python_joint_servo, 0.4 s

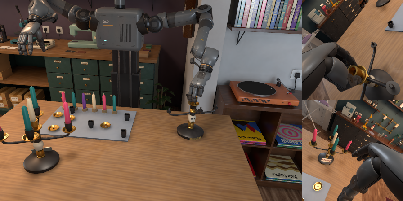R joints 49 118 -46 139 73 -41 66, 523 -298 1254, 15 13 -98, 99 -8 14, 96, tips 17 -13 122, 29 106 123, 6 107 125, -18 107 121. L joints 6 106 -27 108 116 -29 -24, 505 466 1061, 1 -1 -100, -91 42 -1, 22, tips 19 -25 123, 25 -64 125, 6 -63 124, -13 -42 57. Torso joints 795. Camera 1569 350 1557, -89 -8 -44, -11 99 3
right.servo_j([0.854, 2.063, -0.810, 2.424, 1.279, -0.722, 1.150])
right.gripper.move(0.096)
right.move_thumb(0.017, -0.013, 0.122)
right.move_index(0.029, 0.106, 0.123)
right.move_middle(0.006, 0.107, 0.125)
right.move_ring(-0.018, 0.107, 0.121)
left.servo_j([0.096, 1.855, -0.472, 1.877, 2.024, -0.512, -0.414])
left.gripper.move(0.022)
left.move_thumb(0.019, -0.025, 0.123)
left.move_index(0.025, -0.064, 0.125)
left.move_middle(0.006, -0.063, 0.124)
left.move_ring(-0.013, -0.042, 0.057)
torso.move(0.795)

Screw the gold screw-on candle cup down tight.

right.servo_j([0.853, 2.065, -0.811, 2.424, 1.280, -0.720, 1.149])
left.servo_j([0.107, 1.798, -0.431, 1.809, 2.131, -0.627, -0.640])
left.gripper.move(0.007)
left.move_thumb(0.016, -0.058, 0.111)
left.move_index(0.023, -0.044, 0.117)
left.move_middle(0.006, -0.048, 0.117)
left.move_ring(-0.013, -0.043, 0.056)
